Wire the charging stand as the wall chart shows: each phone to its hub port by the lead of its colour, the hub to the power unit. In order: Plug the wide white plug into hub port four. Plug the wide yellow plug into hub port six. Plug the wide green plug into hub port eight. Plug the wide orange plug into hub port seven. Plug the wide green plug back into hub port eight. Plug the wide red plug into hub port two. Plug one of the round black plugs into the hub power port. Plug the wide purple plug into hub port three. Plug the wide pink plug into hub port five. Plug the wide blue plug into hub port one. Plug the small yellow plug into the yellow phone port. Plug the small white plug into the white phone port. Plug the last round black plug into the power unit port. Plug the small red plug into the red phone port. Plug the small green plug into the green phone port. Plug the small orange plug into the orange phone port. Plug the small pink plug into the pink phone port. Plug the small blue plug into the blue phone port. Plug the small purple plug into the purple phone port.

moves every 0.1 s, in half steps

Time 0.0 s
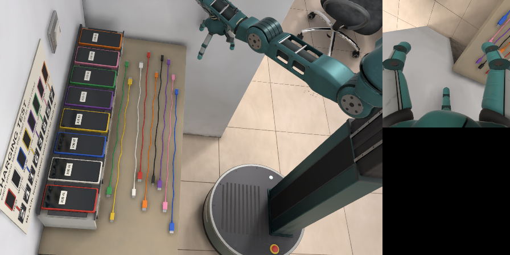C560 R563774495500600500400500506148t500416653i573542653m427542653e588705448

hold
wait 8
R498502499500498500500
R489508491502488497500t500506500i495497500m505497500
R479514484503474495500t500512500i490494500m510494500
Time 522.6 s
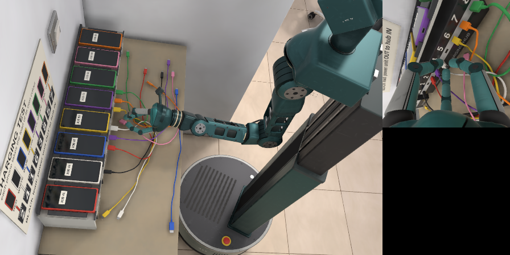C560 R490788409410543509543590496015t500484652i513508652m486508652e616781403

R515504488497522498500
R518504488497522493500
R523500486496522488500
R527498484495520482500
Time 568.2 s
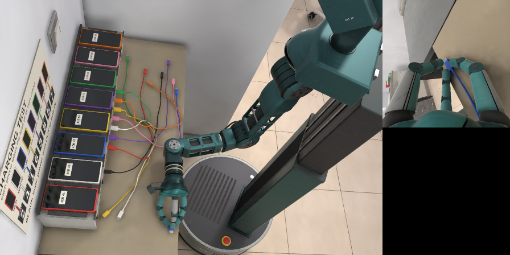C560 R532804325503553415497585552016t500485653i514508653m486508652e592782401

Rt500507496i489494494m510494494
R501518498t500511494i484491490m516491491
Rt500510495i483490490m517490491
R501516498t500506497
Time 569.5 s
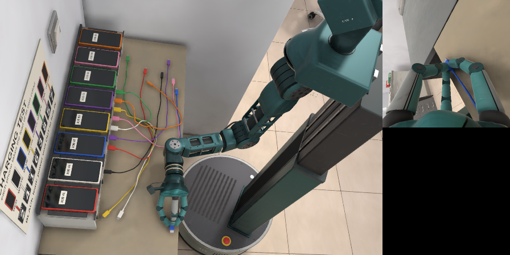C560 R532801324504553416497584553006t500497646i513508652m487508651e593782401

R500468500
R500482500
hold
hold
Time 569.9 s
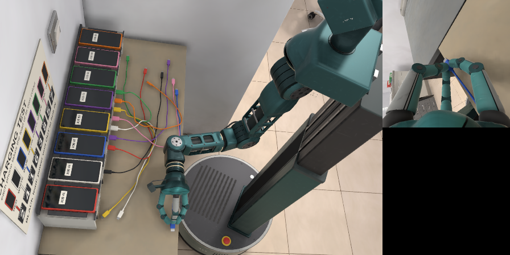C560 R532797324504554416498584554006t500497646i513508652m487508651e593782401

hold
hold
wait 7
R490492508497512501500
R478482516496526502500
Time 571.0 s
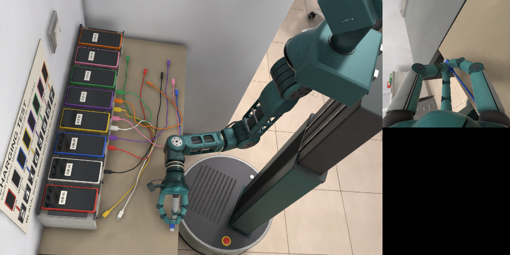C560 R531796325501553415499585553006t500497646i513508652m487508651e594782401

R467476529493540503500
R459474538493550503500
R455476545493554503500
R452478548493556503500
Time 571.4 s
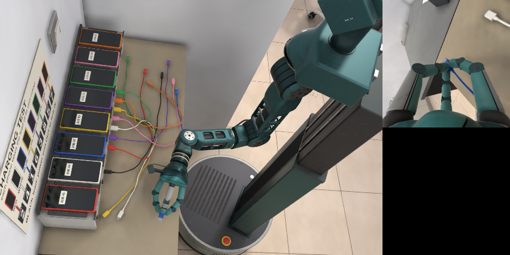C560 R522791332472549418514587547006t500497646i513508652m487508651e605782404

R452482552493558503500
R453484555495558504500
R452486557496556502500
R453486555496554502500
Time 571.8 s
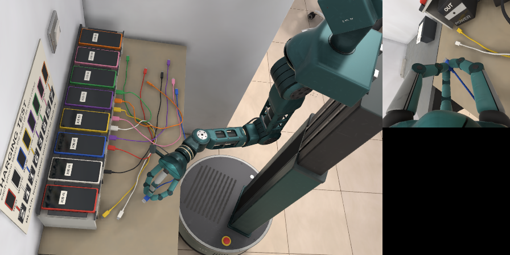C560 R510787344440545434530589534006t500497646i513508651m487508651e614782407

R453488558499554502500
R455490559499554502500
R455494559501552498500
R454498561500552496500
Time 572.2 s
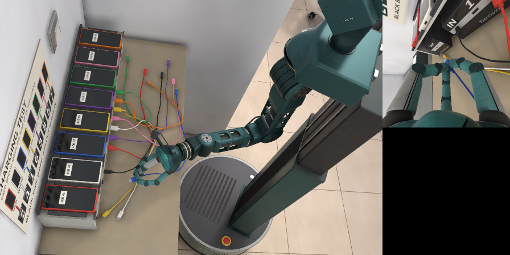C560 R500786358419545462540589519006t500497646i513508651m487508651e615781408

R454500561500554493500
R457506560501554491500
R462514552502546489500
R467518540503538488500
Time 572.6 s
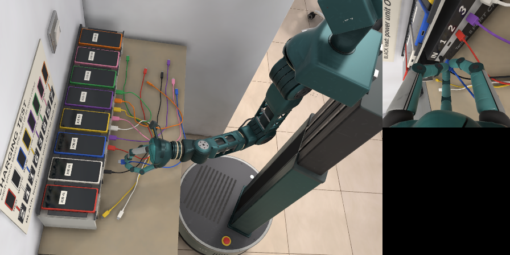C560 R491787371414550493550586503006t500497646i513508651m487508651e607782406

R466522523501522491500
R466524509
R479516503
hold
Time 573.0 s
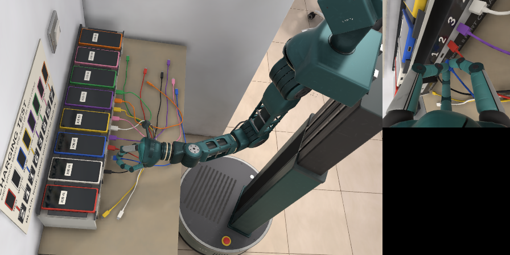C560 R484791375416554501554584498006t500497646i513508651m487508651e601782403

R500500500
hold
hold
hold
hold
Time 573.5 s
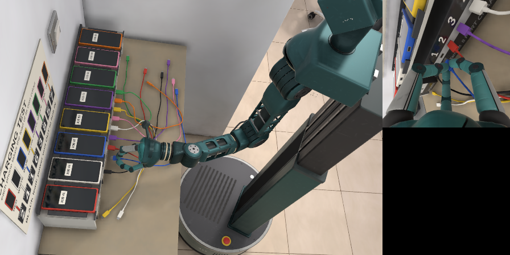C560 R484792375416554501554584498006t500497646i513508651m487508651e601782403

R496498500501500498500
R491498499
R488498500
R488500500
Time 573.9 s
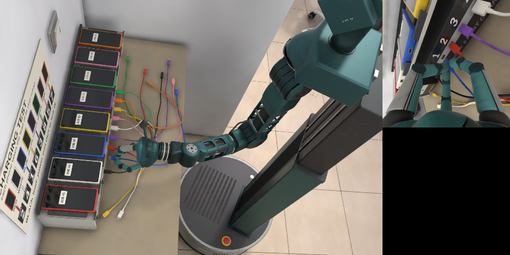C560 R483791374416554502554584499006t500497646i513508651m487508651e600782402

R491500499
R493500500
R494500501
R494500501
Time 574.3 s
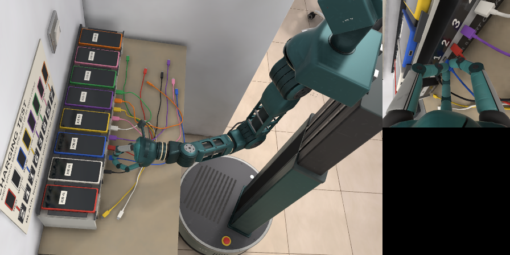C560 R481791375416554502554584499006t500497646i513508651m487508651e599782402

R493500500
R493500500
R494500498
R493500500
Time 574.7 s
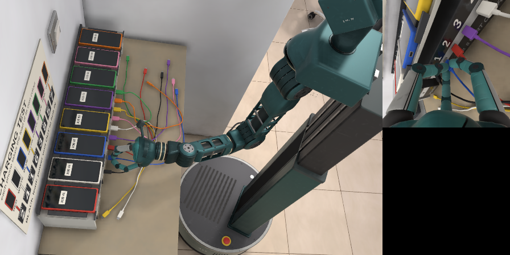C560 R480791374416554502554584499006t500497646i513508651m487508651e598782401

Ri484491491
hold
R496500500
hold
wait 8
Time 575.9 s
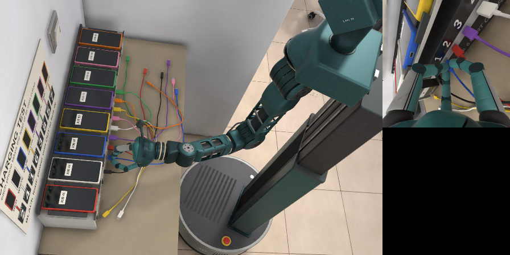C560 R480791374416554502554584499006t500497646i513508651m487508651e597782401

R493502500
R490502501
R488500500
R486500500
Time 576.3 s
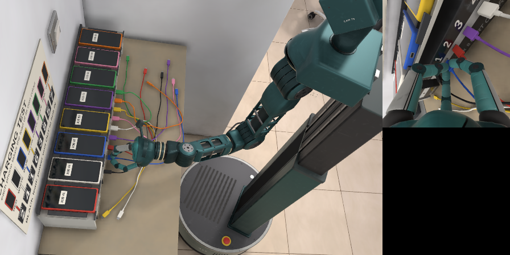C560 R480791374416554502554584499006t500497646i513508651m487508651e597782401

R486502500
R486504500
R483504501
R481504500
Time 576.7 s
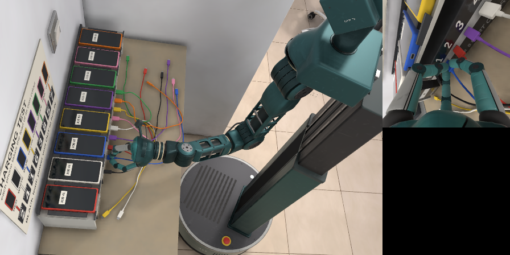C560 R479791374416554502554584499006t500497646i513508651m487508651e596782401

R481504500
R481502500
hold
hold
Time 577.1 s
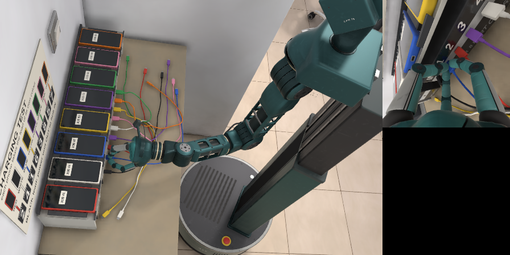C560 R478791374416554502554584499006t500497646i513508651m487507651e595782400

hold
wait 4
R493502500t500499500
R494502501t500497501i487493493m512493494
R496502500t500492504i494497498m505497498
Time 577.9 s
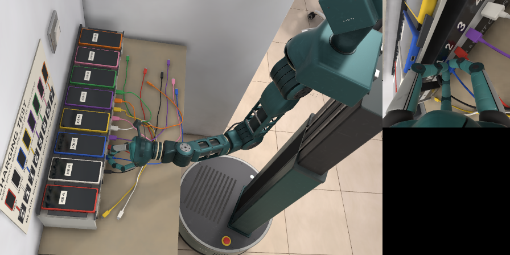C560 R478791375416554502554584499007t500495647i513508651m487508651e595782400

R498502499t500489506i500500501m500500501
R500502500t500490505i501500501m499501501
R500502500
R500502500m500500501
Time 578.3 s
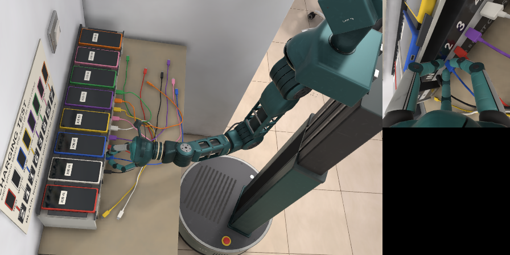C560 R478791375416554502554584499016t500486651i515509653m485509652e596782400

Rt500497501
R503498499t500496501
R504492500t500496502i499499500m501499500
R507484500
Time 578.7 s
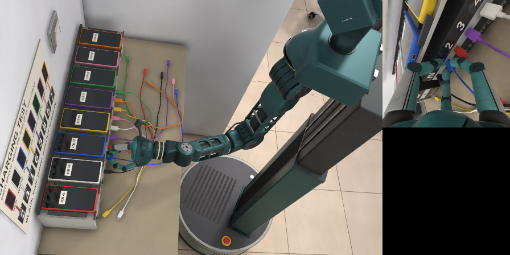C560 R479790375416554502554584499018t500483652i515509653m485509653e596782401

R510478499
R514476500
R517476499t500501499
R512484500t500502499
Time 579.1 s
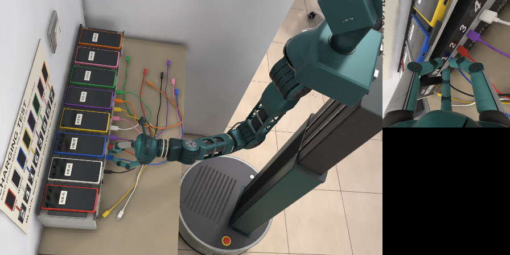C560 R482785374416554502554584499017t500482653i514508653m486508653e598782401

hold
hold
hold
R505502518
R512506536502500501500
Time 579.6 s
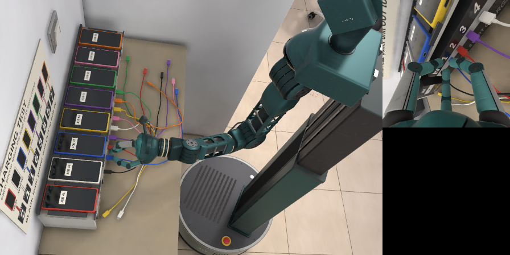C560 R482785376416554502554584499016t500484652i514508653m486508653e599782402

R517508544
R515508540
R505518525500502500500
R496528509
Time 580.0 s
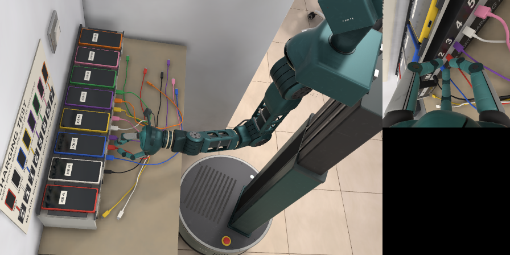C560 R485787384416554502554584499016t500484652i514508653m486508653e604782404

R494530501
R496522500
R497512501
hold
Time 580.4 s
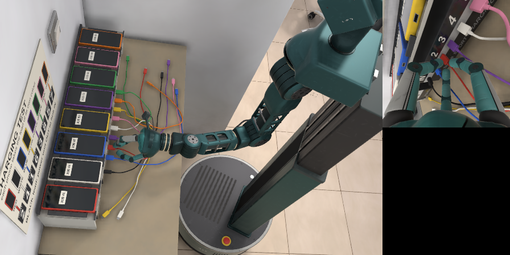C560 R484792384416554503554584499016t500484652i514508653m486508653e604782404

hold
hold
R499504502t500505500i496497500m505497499
R500508504
R500508504497500501500t500501499i499499499m502499499
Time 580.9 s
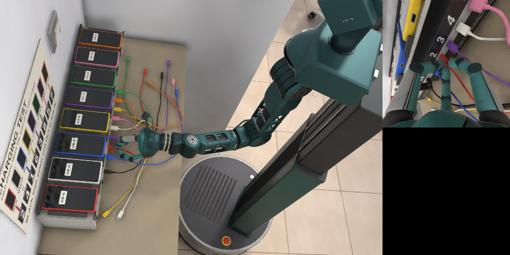C560 R484793384416554503554584499010t500487652i511507653m489506652e604782404

Rt500504498i494497497m506497497
R497502501t500501500i499499500m501500500
R496500500t500503499i496497498m504498498
R493496500t500503499i495497498m505497498
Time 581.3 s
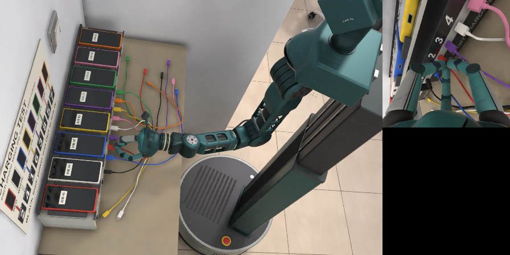C560 R483794384416554502554584498005t500489652i509505652m491505651e604782404

R490492501t500504498i494497497
R487492501
R484494499i494497497m506497497
R481498500t500503499i493496496m507496496
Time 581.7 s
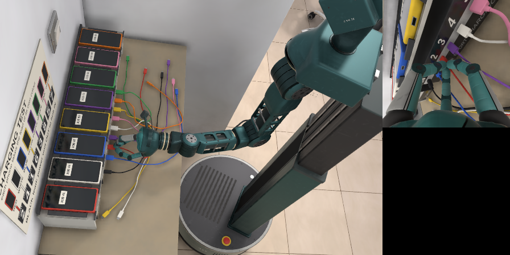C560 R482793384416554502554584498002t500492650i508505651m491505651e603782403

R482498503t500501499i495497497m506497497
R483498501t500501500
R483498501502500501500
hold
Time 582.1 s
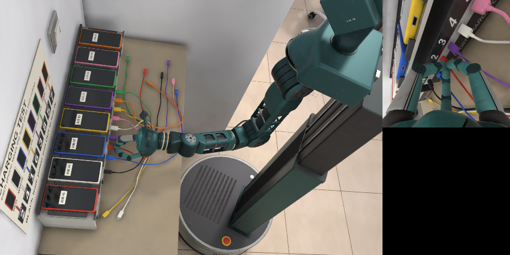C560 R482793384416554502554584498003t500493650i509505651m490506651e602782403

Ri494497498
R484498502
R489498502t500498500i497498499m504498498
R493498503t500495501i501501500m499500500
R497500501t500493502i504502501m497502501
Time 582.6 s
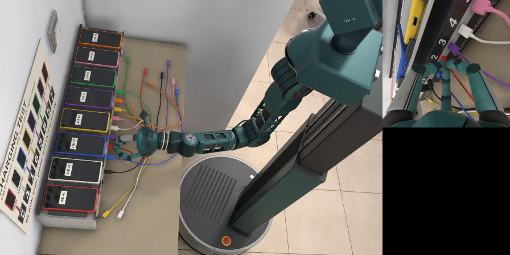C560 R482792384416554502554584499004t500491651i509505651m490506651e602782403

R502500501t500494502i505503501m497502501
R504498500
R504496500i502501501
R506492499
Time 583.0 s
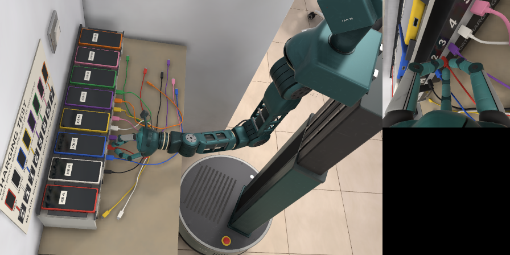C560 R483792385416554502554584499014t500485652i513508652m487507652e603782404

R507488500
R510480499
R513474499
R510480499
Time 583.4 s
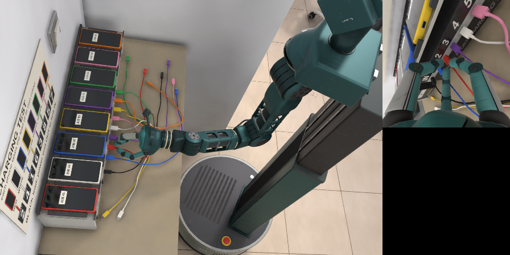C560 R485788384416554502554584499014t500485653i514508653m487508652e605782404

R506490502
hold
hold
hold
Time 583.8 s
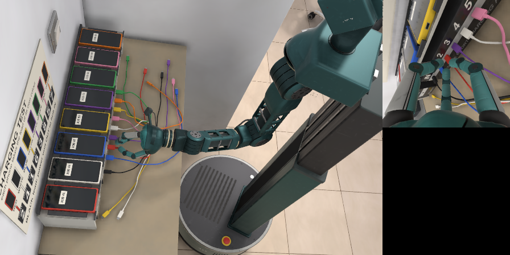C560 R485787384416554502554584499014t500485653i514508653m487508652e605782404

R500498519500502500500t500499500
R501498536500504500500
R501498543500504500500
R501498543500504500500
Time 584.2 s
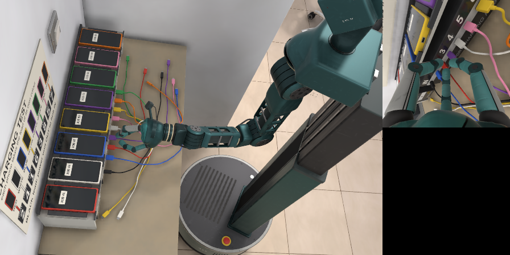C560 R485787392416554504554584497015t500484653i514508653m487508652e606782404

R501498543500504500500
R501498543500506500500
R501498543500506500500
R500500540500504500500
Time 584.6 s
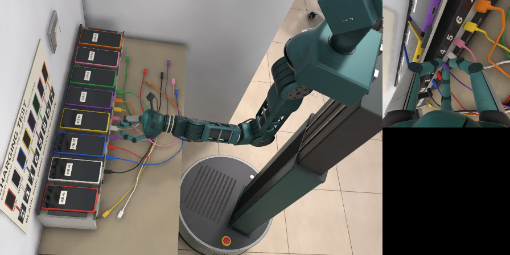C560 R486786401416554507554584495015t500484653i514508653m487508652e608782404

R498514525
R495526508
R493526500
R493518500
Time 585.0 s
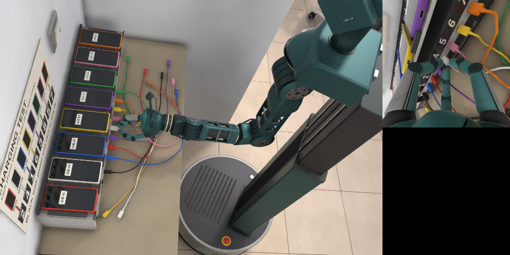C560 R484791403416554507554584495015t500484653i514508653m487508652e608782404

R497512501
R500504500
hold
hold
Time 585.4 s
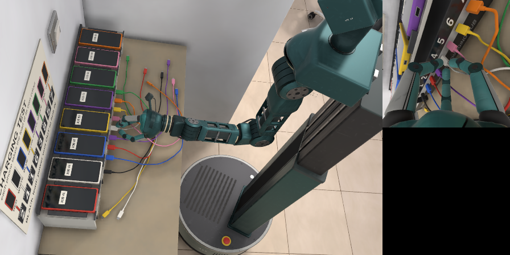C560 R484792403416554507554584495015t500484653i513508653m487508652e608782404

R500504500500502500500t500505500i496498500m504498500
R499506502t500504499i495497498m504498498
R499504502t500502500i498499500m502499500
R499502502t500502499i497498499m502499499
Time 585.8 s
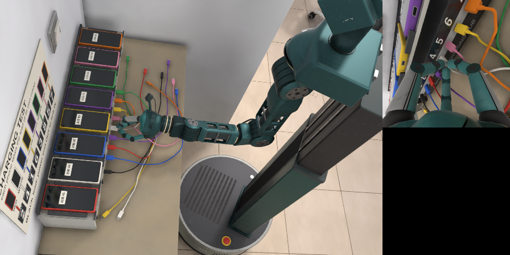C560 R484793403416554508554584495007t500488652i510506652m490506652e608782404

R497500501t500505498i493496497m506496497
R494500501t500501500i499499500m501500500
R492500502t500504499i495497498m505497498
R490498501t500503499i495497497m505497498
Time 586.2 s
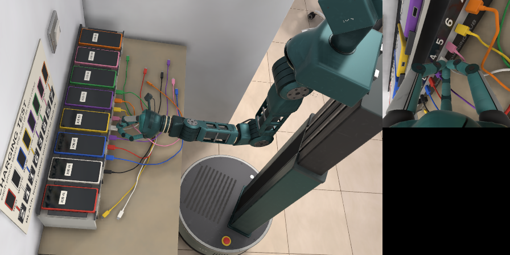C560 R483793403416554508554584495002t500491651i508504652m491505651e607782404

R488498500t500499501i502501501m499500501
R487498501
R484500502m499500501
Ri502501501m501500501
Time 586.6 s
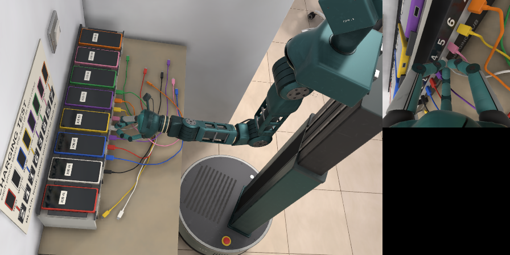C560 R482793403416554508554584495007t500490652i510506653m489507653e606782404

R489500502
Rm502499500
hold
Ri499500500m503498499
Rt500497500i502501500m500500499
R495500504t500495500i503502500m499501499
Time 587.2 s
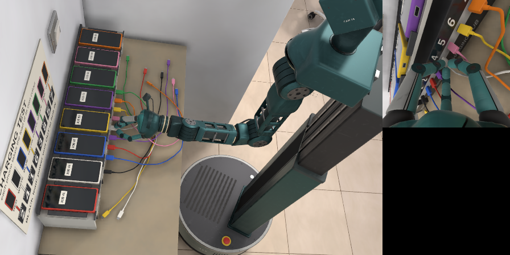C560 R482792403416554508554584495009t500488652i511506653m489506653e605782404

R498500503t500496500i504502500m498501499
R502500501
R506500502i501501500
R506498502m499501501
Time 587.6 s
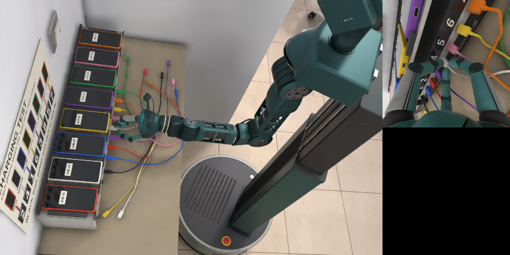C560 R483793403416554508554584495014t500485652i514508652m487507652e606782404

R504496500
R504494500
R507490500
R512480500
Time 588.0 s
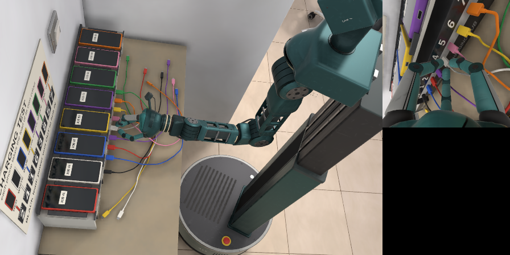C560 R484791403416554508554584495015t500485652i514508652m486508653e607782404

R513474499i499500500
R510478499
R506488499
hold
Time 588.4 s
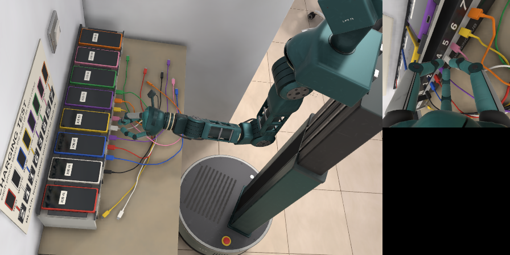C560 R486787403416554508554584495014t500485652i513508652m486508653e609782404

hold
hold
R507496507500502504500t500499500i501500500
R513490513499500509500
R519488519501500510500
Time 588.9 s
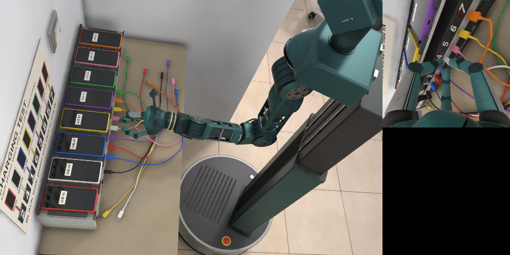C560 R487786404415551508551586494015t500484652i514508652m486508653e611782404

R518488524502500511500
R514490526502498511500
R512496526502496508500
R508498529500496504500
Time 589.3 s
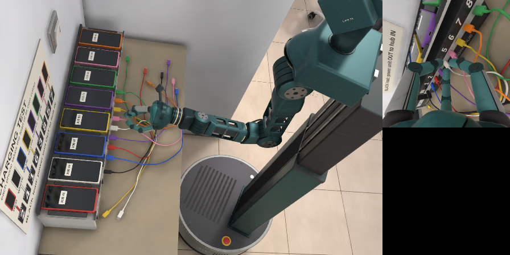C560 R490784410411545508545589496015t500484652i514508652m486508653e615781403

R505500529501496503500
R499500531501496498500
R494502532502496494500e485502493
R486502534499496490500
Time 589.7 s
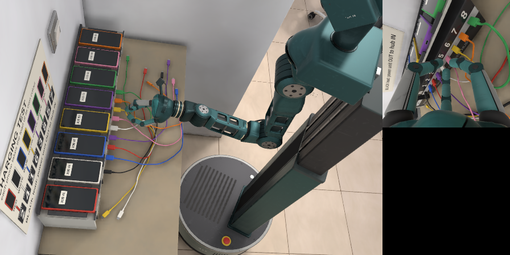C560 R490784415411545505545589498015t500484652i514508652m486508653e615780401

R478510538498496484500
R473518538498498484500
R476534523498500489500
R486532507499500494500
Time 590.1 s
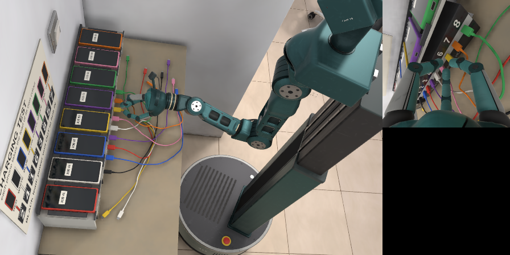C560 R486789422415553503553585498015t500484652i514508652m486508653e607782402

R492526502
R497516501
hold
hold
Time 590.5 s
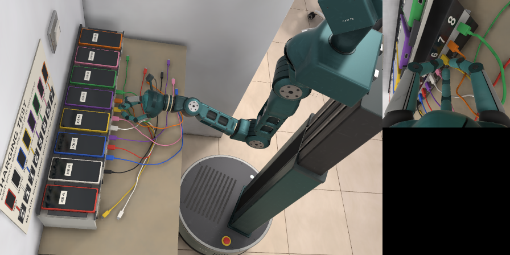C560 R485792422416554503554584498015t500484652i514508652m486508653e606782402

hold
R500504500t500505500i496498500m504498500
R501508503t500503499i496498498m504497498
R501508503t500502500i498499500m502499500
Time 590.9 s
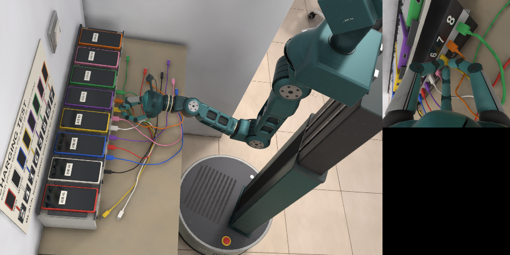C560 R485793422416554503554584498010t500487652i511507652m489507653e606782402

R497504501t500501499i498499499m502499499
R496502500t500505498i494497497m506496497
R496500500t500500501i501500500m501500500
R493496500t500503499i496498498m504497498
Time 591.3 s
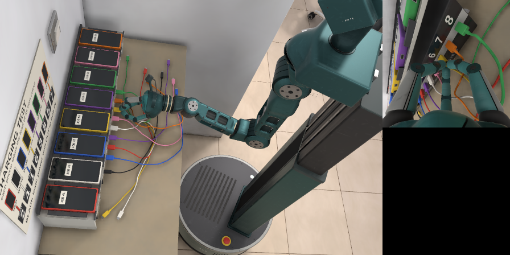C560 R484794422416554503554584498004t500490651i509505651m491505651e606782402

R488494500t500502499i495497498m505497497
R487494501500498500500t500505497i494496497m507496496
R487496501t500504498i493496497m508496496
R484496502t500504498i492495496m509495495
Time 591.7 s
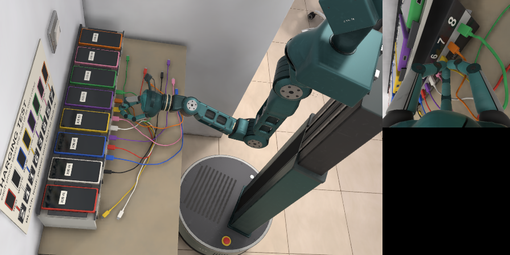C560 R483793422416554502554584499002t500492650i509505651m491505651e604782403

R482498503t500501500i494497498m507496497
R482498503t500499500i495497498m506497497
hold
Rt500501500
